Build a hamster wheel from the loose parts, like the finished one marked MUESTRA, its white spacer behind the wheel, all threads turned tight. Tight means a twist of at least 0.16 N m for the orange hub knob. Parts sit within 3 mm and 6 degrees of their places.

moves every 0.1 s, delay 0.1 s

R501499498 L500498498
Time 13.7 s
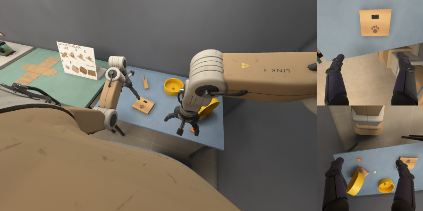C557 R525613295500600500411500547126t500426646i500574647e570525273 L451639363500600500589500453126t500575646i500426647e442601298

B500501498
B499505491
B498510483
B497514474
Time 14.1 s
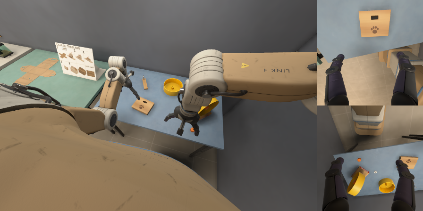C557 R525613295500600500411500547126t500426646i500574647e569525274 L451639363500600500589500453126t500575646i500426647e441601298

L499499499 B496519466
B496524457
B495527451
B495531444
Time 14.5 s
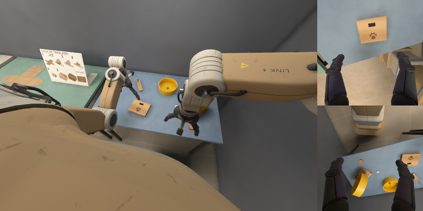C557 R525613295500600500411500546126t500426646i500574647e569525273 L451639363500600500589500453126t500575646i500426647e442601298

B495534438
B494538433
B493540428
B493543422
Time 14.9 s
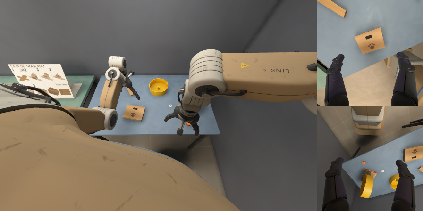C557 R525613295500600500411500547126t500426646i500574647e570525275 L451639363500600500589500453126t500575646i500426647e442601296

B493545420
B494545420
B494546418
R501499499 B493545418
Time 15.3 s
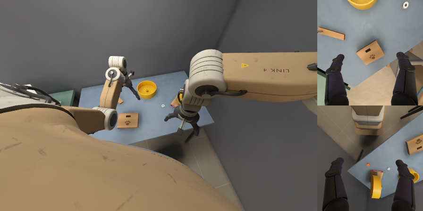C557 R525613295500600500411500547126t500426646i500574647e571525275 L451639363500600500589500453126t500575646i500426647e443601296

B493544421
B494543423
B494543424
B494541428
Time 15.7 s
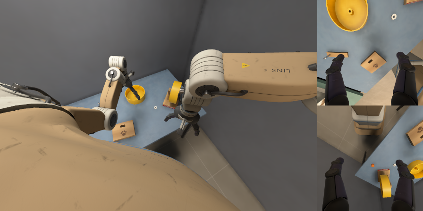C557 R526613295500600500412500547126t500426646i500574647e570525273 L452639363500600500588500453126t500575646i500426647e442601299

B494537434
B494534438
B495530446
B495527452
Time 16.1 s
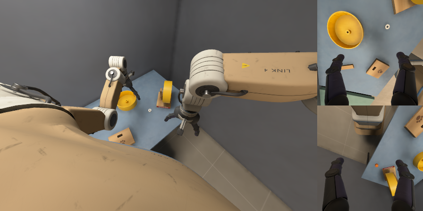C557 R526613295500600500411500547126t500426646i500574647e571525273 L452639363500600500589500453126t500575646i500426647e443601298

B496522460
B497518467
B497513476
B498508485
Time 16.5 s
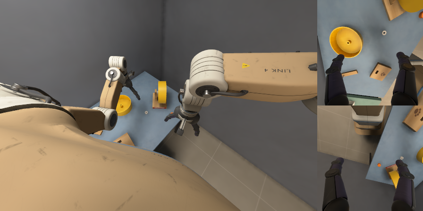C557 R526613295500600500411500547126t500426646i500574647e571525273 L452639362500600500589500453126t500575646i500426647e443601297

hold
hold
hold
R501499497501500501500 L503501496502497501500t500489500i500511500
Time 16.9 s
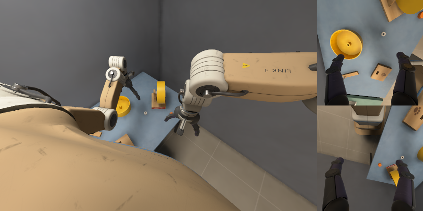C557 R526613295500600500411500547126t500426646i500574647e570525273 L452639362500600500589500453126t500575646i500426647e442601298

R503499495501501503500e512496498 L507506493506493501500t500488500i500512500
R507498492501502506500e522494496 L514514488511487501500t500489500i500511500
R512498489501502508500e531498494 L521522484515482501500t500492499i500510499
R513499488501502509500 L527530482517481500500t500494500i500511500
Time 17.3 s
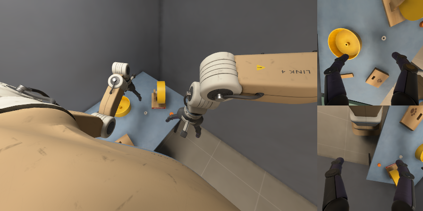C557 R528613293494600501413494548126t500426646i500574647e575523272 L456644359497599511594506467107t500562646i500438647e440604292

R512499489501503508500 L530536482518481498500t500494500i500511500
R511499490501502507500 L529539484516484496500t500494500i500512500
R509499492501501506500 L525539487514487496500t500493500i500512500
R506499494500501504500 L521538491512488496500t500493500i500512500
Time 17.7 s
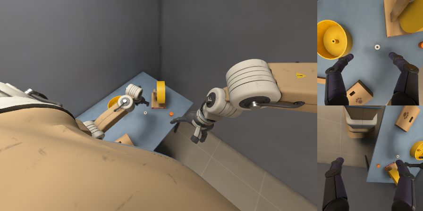C557 R531613290484599504415484550126t500426646i500574647e589525269 L466658354494595531599509492088t500555646i500450647e429606282

R504499496500501503500 L517536495511490495500t500492500i500512500
L511532498510492496500t500492500i500512500
R501499497 L506525500509494497500t500492500i500505500
L503517501506496498500t500492500i500505500
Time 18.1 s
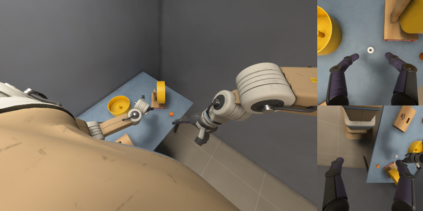C557 R533613288479598504417480551126t500426646i500574647e594527266 L474675353493588546599503510062t500545646i500466647e430606282

L501510501503497498500t500489500
Lt500498500i500507499
L500500499501500500500t500489498i500520495
Lt500497499i500504499
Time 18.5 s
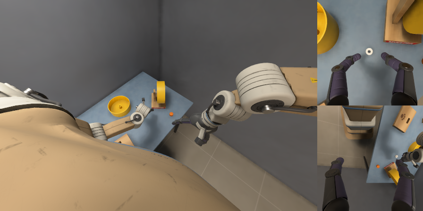C557 R533613288479598504417480551126t500426646i500574647e594527267 L474679353493587549599500514049t500536646i500471646e433607281

Lt500487498i500512497
Lt500501501i500489502
hold
Lt500505501
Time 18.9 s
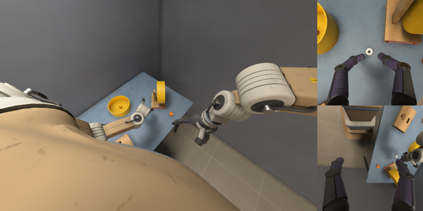C557 R533613288479598504417480551126t500426646i500574647e594527267 L474679354493586550599500514034t500528645i500477645e433607281

Li500495501
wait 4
R501498498 L501498498
R501498497 L501497498
hold
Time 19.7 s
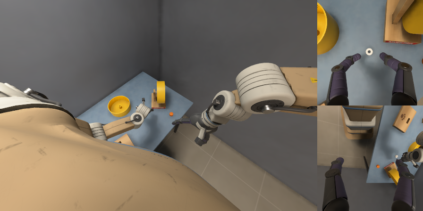C557 R533613288479598504417480551126t500426646i500574647e595527266 L474679354493586550599500514046t500532646i500469646e433607281

hold
hold
L499503500
L498510502
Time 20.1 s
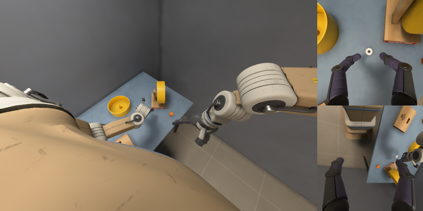C557 R533613288479598504417480551126t500426646i500574647e595526266 L475679353493586550599500514046t500532646i500469646e433607281

L497519505
L497526507
L498525505
L499521504e513496511
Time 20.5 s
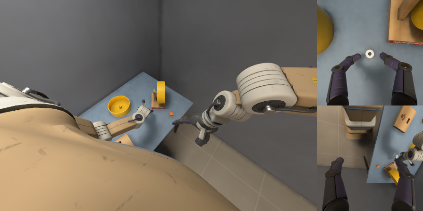C557 R533613288479598504417480551126t500426646i500574647e595526266 L473689356492586550599500514046t500532646i500469646e438607282

L499514503
L499508501
hold
hold
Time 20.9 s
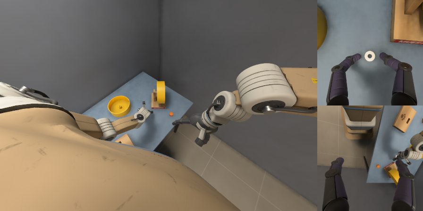C557 R533613288479598504417480551126t500426646i500574647e595527266 L473695358493586550599500514046t500532646i500469646e442606285

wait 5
L500499499
L500499500
hold
hold
hold
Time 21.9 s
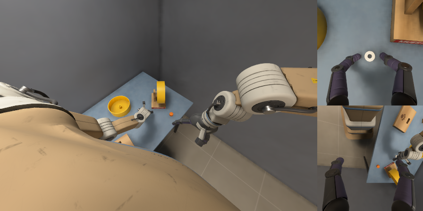C557 R533613288479598504417480551126t500426646i500574647e595527266 L473695358493586550599500514046t500532646i500469646e442606286

Lt500495500i500505500
hold
hold
Lt500495500i500505500
Li500505500
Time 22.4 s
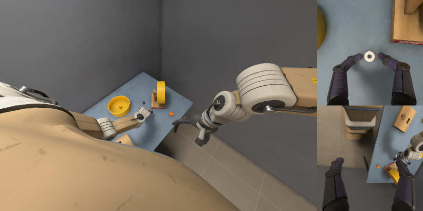C557 R533613288479598504417480551126t500426646i500574647e595527266 L473695358493586550599500514037t500527646i500473646e442606286

Lt500496500
Lt500496500i500504500
Lt500496500i500504500
Lt500496500i500504500
Lt500496500i500504500
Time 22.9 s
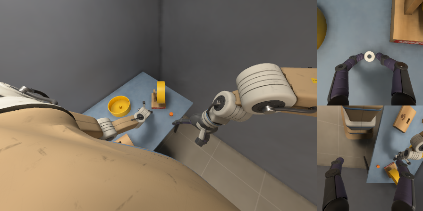C557 R533613288479598504417480551126t500426646i500574647e595527266 L473695358493586550599500514028t500522646i500478646e442606286

Lt500496500i500504500
L499499499t500498500i500501500
Lt500497499i500506498
L499499499t500493497i500512496
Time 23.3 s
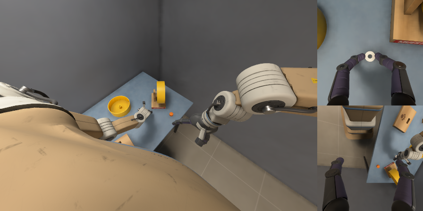C557 R533613288479598504417480551126t500426646i500574647e595527266 L473695358493586550599500514022t500519646i500481647e442606286

Lt500489496i500516494
Lt500491497i500512496
L500497499t500494498i500508497
L500493499t500495498i500506498
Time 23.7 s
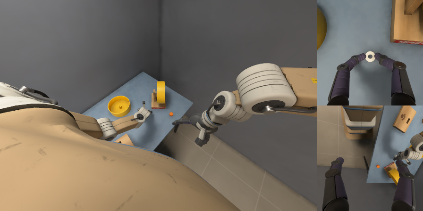C557 R533613288479598504417480551126t500426646i500574647e595527266 L473695358493586550599500514019t500519646i500483646e442606286

L500487499
L500480499t500495499
L495479497499495500500
L486485494498486500500t500494498i500508497
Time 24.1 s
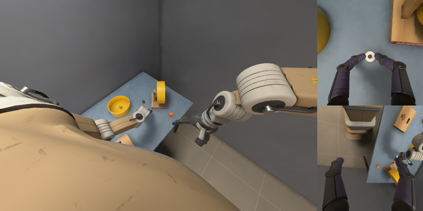C557 R533613288479598504417480551126t500426646i500574647e595527266 L473692358493586550599500514020t500519646i500482646e439606284

L473489490498480500500t500493498i500510497
L459490485498479501500t500492497i500512496e485501492
L449490481499480501500t500491497i500513496e475500488
L443491479499482501500t500490496i500515495e470499484
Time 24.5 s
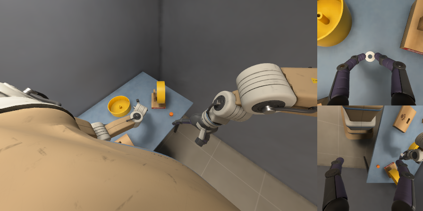C557 R533613288479598504417480551126t500426646i500574647e594527266 L461685354481588544593501538019t500518646i500482646e434607281

L443491479500485501500t500489496
L443491479500486501500i500515494
L444490479500486501500
L443490479500487501500
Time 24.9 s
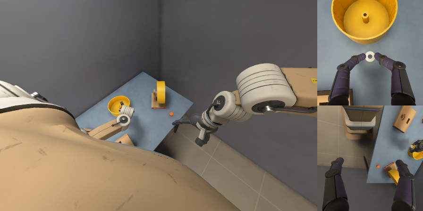C557 R533613288479598504417480551126t500426646i500574647e595527266 L436682345471588538581501559019t500518646i500483646e421606271

L443490480500488501500e478492476
L443490480500488501500
L444490480501488501500t500493498i500510497
L445490479501488501500t500496498i500506498
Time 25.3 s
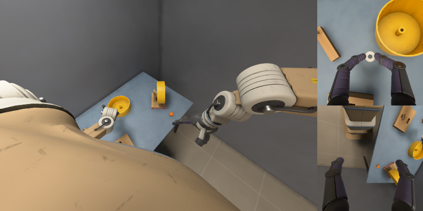C557 R533613288479598504417480551126t500426646i500574647e595527267 L411678337464588531568502573019t500518646i500483646e412603260

L443489479501487502500
L444490479501487502500e499496484
L446490480501487501500t500494499i500507498e501498489
L449490481501486501500t500495499e503500495
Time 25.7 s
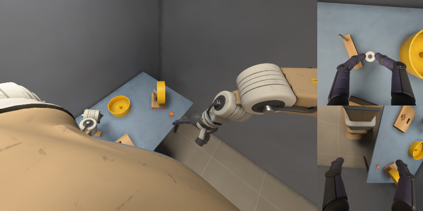C557 R534613288479598504417480551126t500426646i500574647e595527267 L386674328458587525553501585020t500519645i500482646e412601250

L455492483501485501500e502501502
L464494486501485501500e499502507
L475495491501487501500t500494498i500508497
L488497495501490501500t500493498i500510497
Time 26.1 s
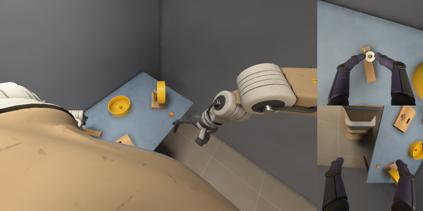C557 R534613288479598504417480551126t500426646i500574647e595527267 L366671321453587516533501594020t500519646i500482646e413601249

L495498497501493501500t500495498i500507498
hold
L501499499
hold
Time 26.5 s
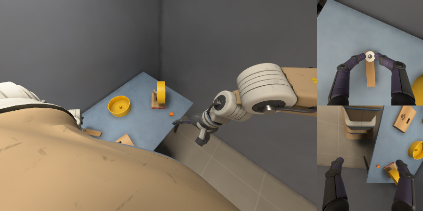C557 R534613288479598504417480551126t500426646i500574647e595527266 L363671320451586512523499597020t500519646i500482646e413602251

hold
hold
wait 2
L500501498
L499504498499499500500
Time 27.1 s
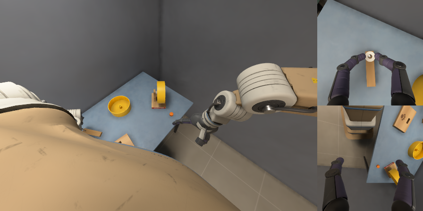C557 R534613288479598504417480551126t500426646i500574647e595527267 L363671320451586512523500597020t500519646i500482646e413602251

L499509497
L499513497500499500500
L499516498500499500500
L500517498
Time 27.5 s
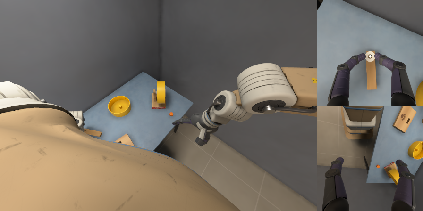C557 R534613288479598504417480551126t500426646i500574647e595527267 L362677319451586510522501598020t500519646i500482646e413602253

L501517499
L501516499t500494498i500509497
L500516499t500495498i500508497
L500515498t500494498i500509497
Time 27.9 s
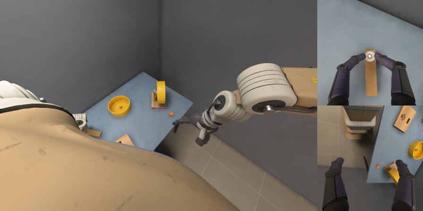C557 R534613288479598504417480551126t500426646i500574647e595527266 L362685319451586510521501598020t500518646i500482646e414604257

L501513498t500495499i500508498e508503511
L501510498i500507498e508503510
L501507499e504502507
L500503499t500495498
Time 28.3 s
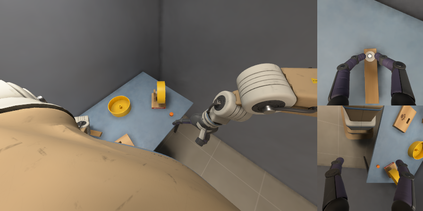C557 R534613288479598504417480551126t500426646i500574647e595527266 L362691319451586510521501598020t500519646i500482646e417605261

L500500499
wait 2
Lt500497499i500504499
Lt500500501i500500501
Lt500502500i500498500
Lt500504500i500496500
Lt500510499i500489499
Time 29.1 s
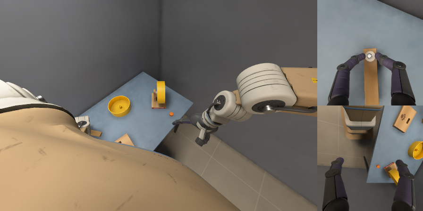C557 R534613288479598504417480551126t500426646i500574647e595527267 L362691319451586510521501598021t500520646i500482647e417605262

Lt500517500i500479500
Lt500513500i500484500
Li500491500
Li500498500
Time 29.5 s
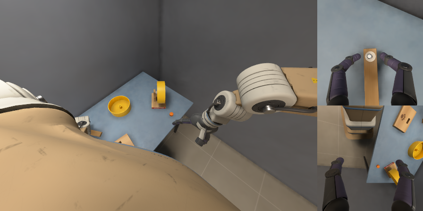C557 R534613288479598504417480551126t500426646i500574647e595527266 L362692319451586510521501598052t500535646i500466646e417605262

hold
L501498499500500499500
L502498499500500497500
L504499498499500493500
L507500498498500489500
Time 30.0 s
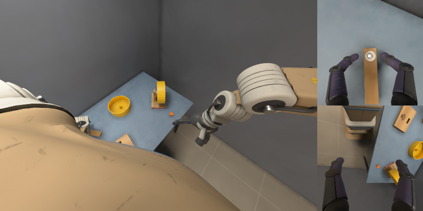C557 R534613288479598504417480551126t500426646i500574647e595527266 L362692319452587510521501598056t500536646i500464646e417605262

L508502498497500486500
L509503497497500484500
L509503497497500483500
L509503497497500483500
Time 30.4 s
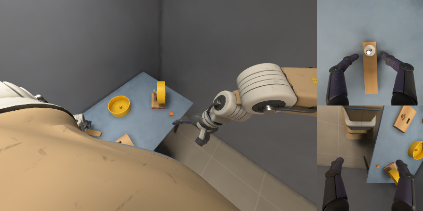C557 R534613288479598504417480551126t500426646i500574647e595527266 L366693318470595506522500598056t500536646i500464646e417605265

L509503497497500484500
L508501498497499486500
L506500498498499490500
L504499498499500493500
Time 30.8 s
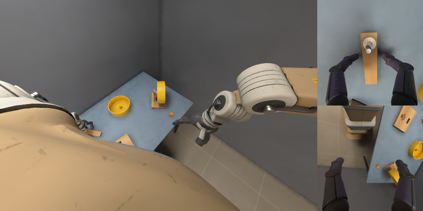C557 R534613288479598504417480551126t500426646i500574647e596527266 L370695317493600501521500598056t500536646i500464646e415604273

L503498499
L501498499500500498500
hold
L500498499500500500500
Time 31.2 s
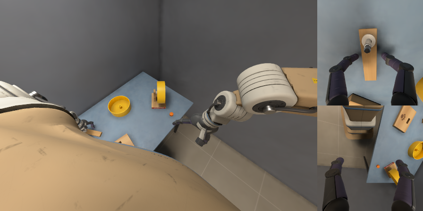C557 R534613288479598504417480551126t500426646i500574647e596527266 L372695317500600500521500598056t500536646i500464646e413603276

hold
hold
Lt500495500i500505500
hold
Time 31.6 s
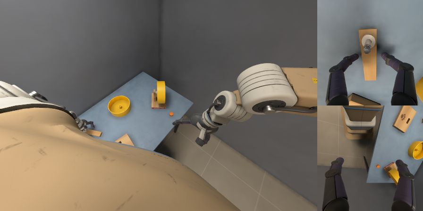C557 R534613288479598504417480551126t500426646i500574647e596527266 L371695317500600500521500598056t500536646i500464646e413603276

Lt500495500i500505500
Lt500495500i500505500
Lt500495500i500505500
Lt500495500i500505500
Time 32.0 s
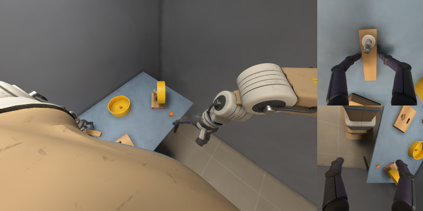C557 R534613288479598504417480551126t500426646i500574647e596527266 L371695317500600500521500598043t500530646i500470646e413603276

Lt500495500i500505500
Lt500495500i500505500
Lt500495500i500505500
Lt500499500i500501500
Lt500489496i500516495
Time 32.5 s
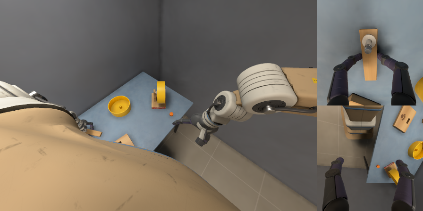C557 R534613288479598504417480551126t500426646i500574647e596527266 L371695317500600500521500598033t500524646i500474647e413603276

Lt500479491i500531487
Lt500472487i500540480
hold
L501496498i500540480
L501493498
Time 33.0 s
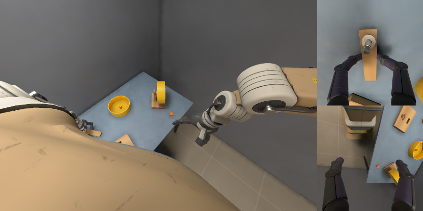C557 R534613288479598504417480551126t500426646i500574647e596527266 L371695317500600500521500598029t500522645i500476646e413603276

L500487498
L500480499
L500474499500502502500
L502471498502505507500e513505483
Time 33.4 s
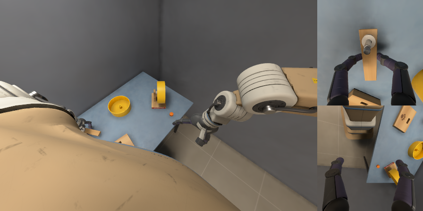C557 R534613288479598504417480551126t500426646i500574647e596527266 L371690317500600500521500598029t500522645i500476646e416604274

L501469496503508512500
L501467495503510514500
L500464494503511517500
L499462494503512519500
